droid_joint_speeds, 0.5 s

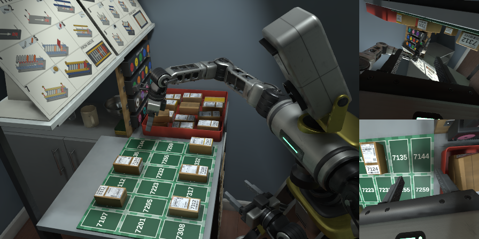R joints 109 78 -100 99 -94 84 36, 461 -439 126, 29 -7 -96, -27 -96 -1, 73. L joints 3 47 -57 142 23 -11 3, 243 -37 79, 34 -94 0, 94 34 0, 73. Torso joints 367. Base. Camera 546 568 783, -17 -82 -54, -97 23 -5

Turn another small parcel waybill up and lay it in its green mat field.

[0.04, 0.44, 0.17, -0.20, 0.03, 0.13, -0.75, 0.34, 0.00, 0.00, 0.00, 0.00, 0.00, 0.00, 0.00, 0.34, 0.000, 0.000, 0.000, 0.000]
